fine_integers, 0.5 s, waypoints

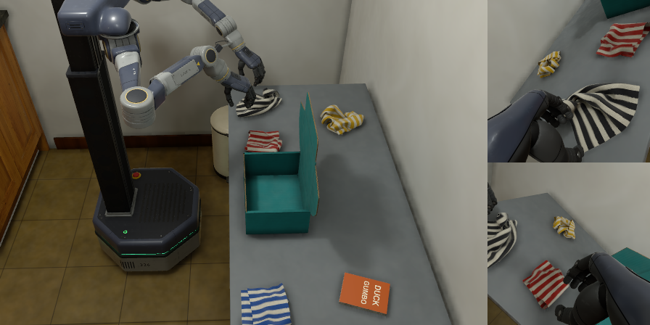R 453 -215 1003, 0 0 -100, 98 20 0, 35, tips 15 22 124, 21 71 125, 4 71 125, -13 72 122, -27 74 110. L 500 93 881, 3 -2 -100, -84 55 -3, 44, tips 15 -17 124, 21 -76 126, 4 -76 125, -12 -77 122, -28 -79 110. Base. Camera 448 -1612 2044, 1 72 -69, 100 -2 0
45304,-21527,100259,-19903,-24265,-7,3460,1490,2173,12448,2111,7120,12521,401,7145,12511,-1263,7194,12177,-2716,7401,10961,49996,9284,88109,-14892,27512,-501,4426,1525,-1699,12431,2101,-7625,12563,369,-7623,12544,-1249,-7687,12172,-2761,-7929,10958,0,0,0

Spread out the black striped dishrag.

45290,-21539,100254,-19902,-24263,-9,3495,1499,2160,12417,2108,7126,12519,404,7151,12507,-1260,7200,12174,-2711,7419,10961,51481,9407,83661,-14405,27736,-455,4331,1525,-1798,12431,2101,-7529,12563,365,-7656,12548,-1252,-7670,12170,-2755,-7917,10960,-2,26,0
